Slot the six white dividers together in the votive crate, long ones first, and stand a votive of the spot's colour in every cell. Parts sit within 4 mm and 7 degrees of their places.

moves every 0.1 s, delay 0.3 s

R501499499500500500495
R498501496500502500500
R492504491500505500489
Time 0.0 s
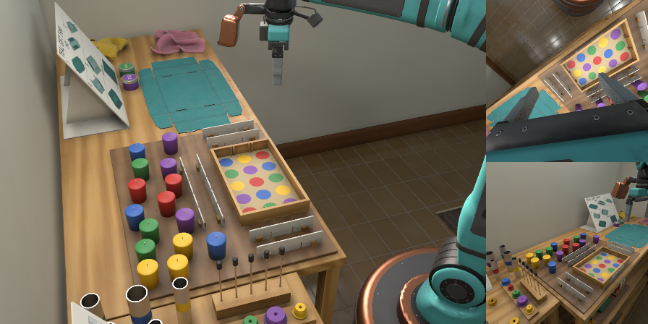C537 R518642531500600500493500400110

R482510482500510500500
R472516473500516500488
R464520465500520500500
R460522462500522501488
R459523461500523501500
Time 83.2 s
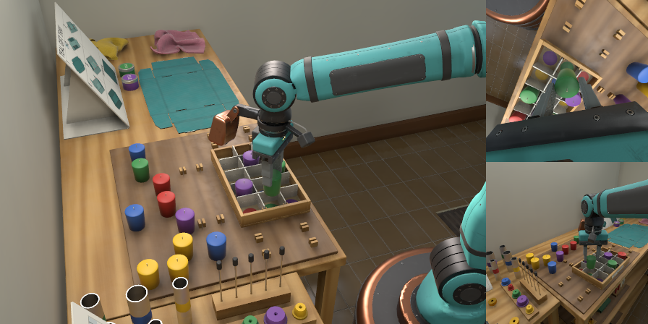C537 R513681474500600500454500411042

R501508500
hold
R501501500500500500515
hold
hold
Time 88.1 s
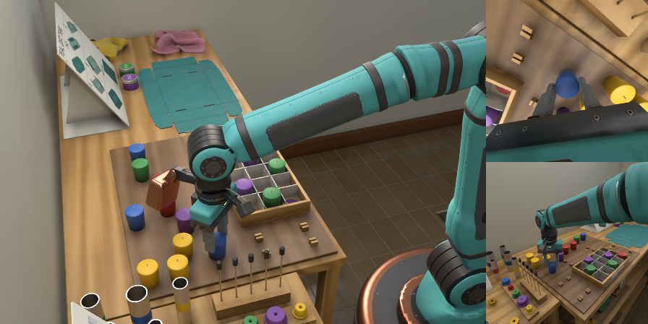C537 R483695439500600500454500411042

R515451525
R524462541
R532478554
R535490561
R536497564
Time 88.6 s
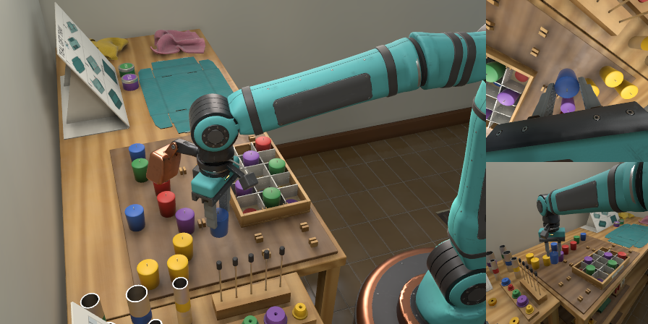C537 R485679443500600500454500411042

R536499564
R537500564
R536500561
R530500552
R522500539
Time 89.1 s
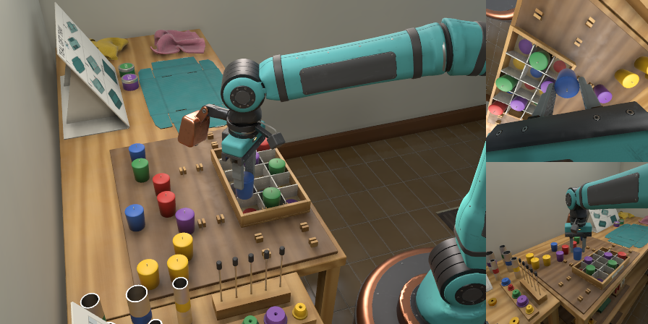C537 R501675471500600499454499411042

R513499522
hold
R503499503
hold
hold
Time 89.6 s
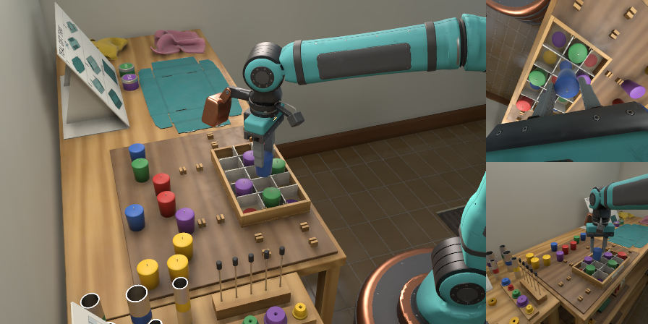C537 R509675486500600500454500411042

hold
R501511500
R501524500
R501538500
R500543500
R501537500
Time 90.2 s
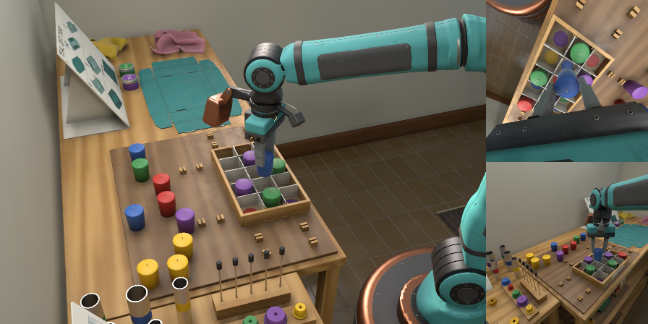C537 R509678487500600500454500411042

R501526499
R501514499
R501508499
hold
R501501500500500500515
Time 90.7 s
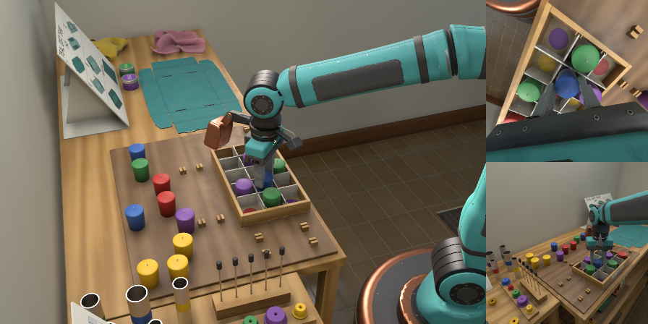C537 R509692487500600500454500411042

hold
hold
hold
hold
hold
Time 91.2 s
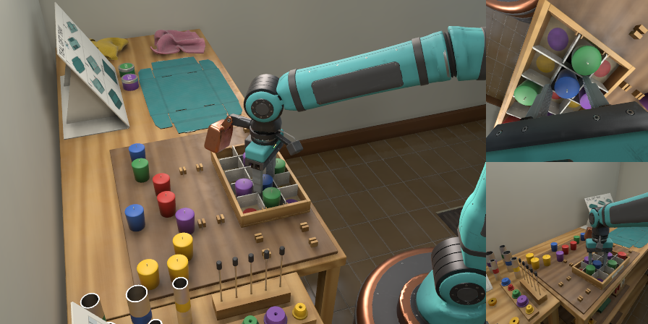C537 R509694487500600500454500411057

hold
hold
R501498499
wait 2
R501491500
R500482499
R494474495
R485472490
R470478481
R456487473
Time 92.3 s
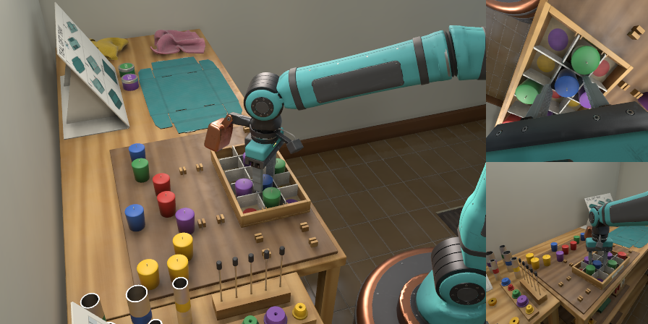C537 R509691487500600500454500411057

R447495466
R444499464
R444500463
R444500463
R444500464
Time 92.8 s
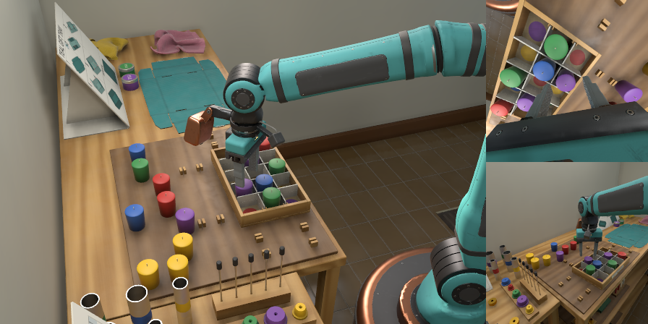C537 R494684477501600500454501411057

R446500465
R456500472
R468500479
R483499489
hold
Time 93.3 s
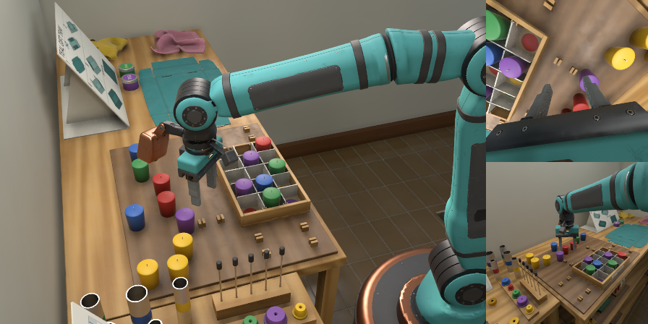C537 R473684464501600501454501411057

hold
hold
hold
hold
R500507500
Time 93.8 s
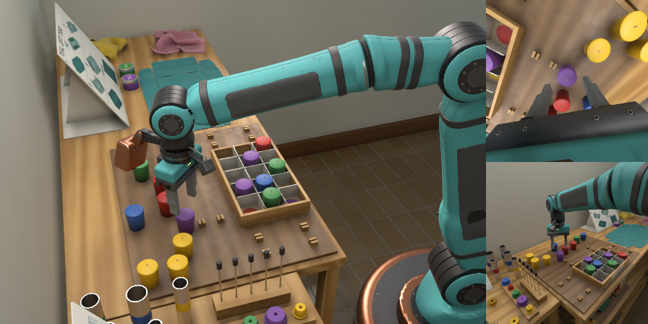C537 R464684458500600500454500411057

R500516500
R500524500
R501525500
R501519500
R501513500
hold
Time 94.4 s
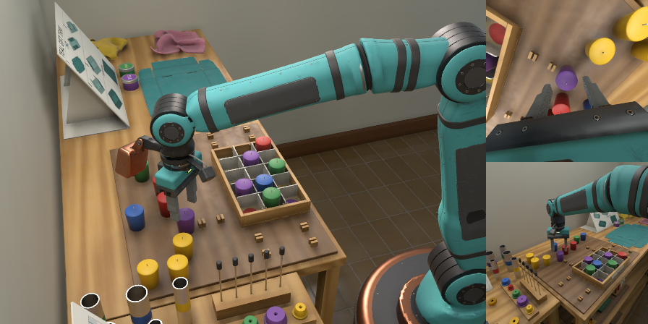C537 R464690458500600500454500411057

hold
hold
R501499500500500501482
hold
hold
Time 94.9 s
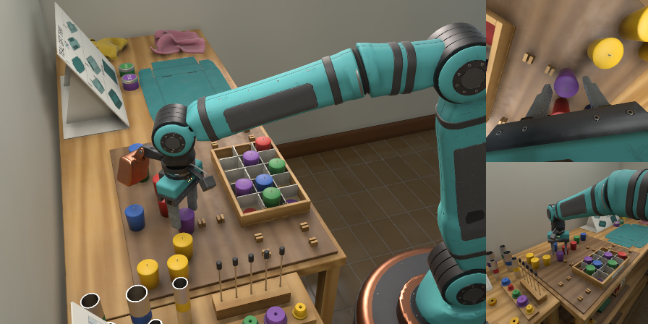C537 R464695458500600500454500411057

hold
R501494500
R501485500
R503470501
R507454502
R518448506
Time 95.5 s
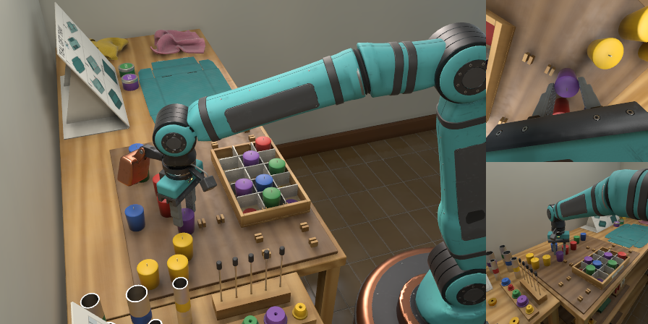C537 R464694458500600500454500411042

R535454511
R551469517
R562483520
R567493522
R568498522
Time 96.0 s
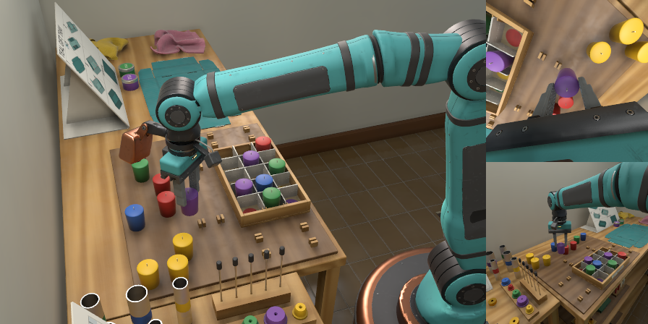C537 R470677460499600500454500411042

R569500522
R569500522
R569499522
R568499522
R561499520
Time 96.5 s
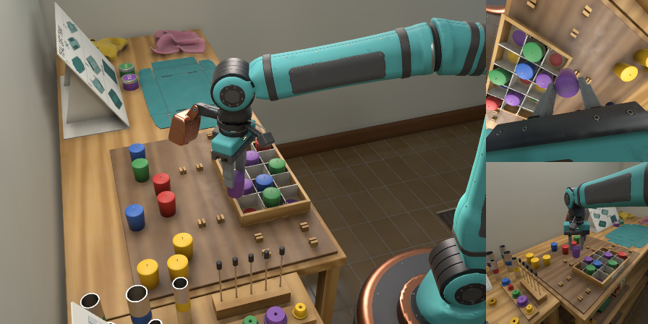C537 R495675468499600500454499411042

R549499516
R532499510
R516499505
hold
R502499500
